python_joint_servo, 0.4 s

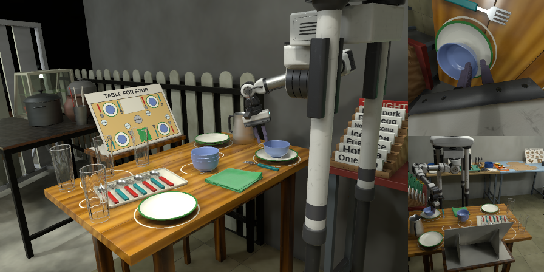R joints 85 95 -105 116 -92 89 -90, 575 -235 822, -22 -13 -97, 83 50 -25, 20. Torso joints 634. Base. Camera -231 838 1216, 71 -65 -27, -68 -73 -5
arm.servo_j([1.475, 1.657, -1.830, 2.024, -1.606, 1.556, -1.575])
arm.gripper.move(0.020)
torso.move(0.634)
base.move(0.000, 0.000, 0.000)

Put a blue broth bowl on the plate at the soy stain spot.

arm.servo_j([1.453, 1.655, -1.658, 2.193, -1.548, 1.522, -1.478])
arm.gripper.move(0.024)
